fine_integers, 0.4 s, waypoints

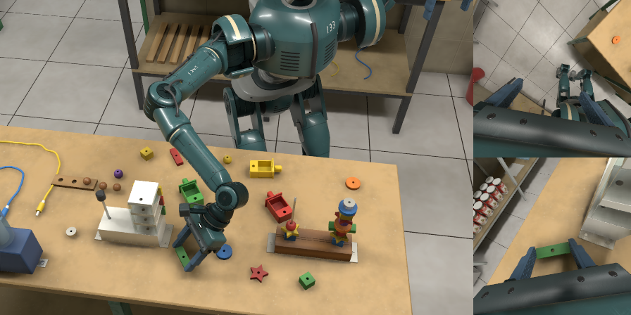R 535 -526 36, 7 -64 -77, -99 -11 0, 63. L 273 315 376, 0 0 -100, 0 -100 0, 110. Base. Camera 1172 -633 1114, -62 24 -75, 36 93 0
53536,-52592,3642,19240,-17266,6972,6339,27262,31473,37624,-31409,-3,0,11000,0,0,0

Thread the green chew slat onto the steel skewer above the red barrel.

53970,-46451,9947,21406,-15120,7846,5879,27250,31498,37626,-31413,-3,-5,11000,-4,1,0
